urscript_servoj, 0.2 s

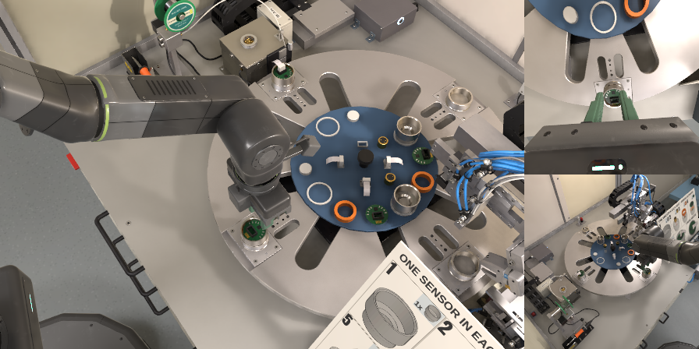R joints -8 42 79 0 59 -4, 599 11 74, 0 0 -100, 21 -98 0, 27. Torso joints 493. Base. Camera 479 -371 877, 16 48 -86, 93 -36 -3
servoj([-0.1417, 0.7344, 1.3774, -0.0008, 1.0248, -0.0654])
rq_move(192)
set_torso([0.493])
set_base([0.000, 0.000, 0.0000])

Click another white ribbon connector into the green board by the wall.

servoj([-0.1595, 0.8108, 1.2225, -0.0014, 1.1039, 0.0835])
set_base([0.000, 0.000, -0.0002])
